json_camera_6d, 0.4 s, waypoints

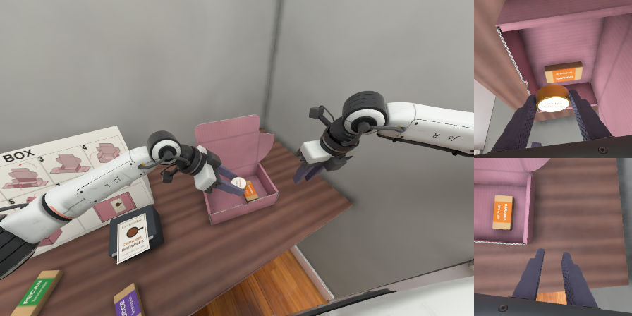R 207 63 501, -8 55 83, 97 -16 20, 30. L -2 86 519, 60 42 68, -34 -63 70, 56. Base. Head -13 43. Camera 540, 0 -73 -68
{"right": {"position": [0.207, 0.063, 0.501], "rotation": [-0.245, -0.817, 0.523, 0.966, -0.160, 0.202], "gripper": 0.030}, "left": {"position": [-0.002, 0.086, 0.519], "rotation": [-0.721, 0.651, 0.236, -0.342, -0.632, 0.695], "gripper": 0.056}, "base": [0.000, 0.000, 0.000], "head": [-0.226, 0.751]}

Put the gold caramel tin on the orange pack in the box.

{"right": {"position": [0.207, 0.063, 0.501], "rotation": [-0.245, -0.817, 0.523, 0.966, -0.159, 0.204], "gripper": 0.030}, "left": {"position": [0.043, 0.100, 0.586], "rotation": [-0.724, 0.644, 0.247, -0.334, -0.640, 0.692], "gripper": 0.053}, "base": [0.000, 0.000, 0.001], "head": [-0.225, 0.751]}
